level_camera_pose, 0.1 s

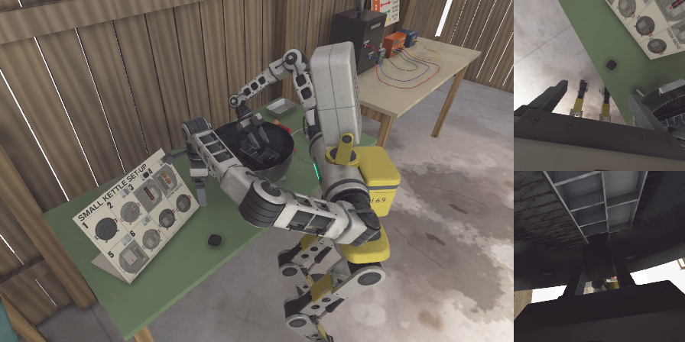R 20 805 1142, 51 69 -51, 71 0 70, 45. L -162 681 731, 0 100 0, -6 0 100, 110. Base. Camera 1773, 0 64 77, 100 0 0
R505701535551569449571500570045 L459670433500600500494500600110 B500500500

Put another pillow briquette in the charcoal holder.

R505706535551569449571500570035
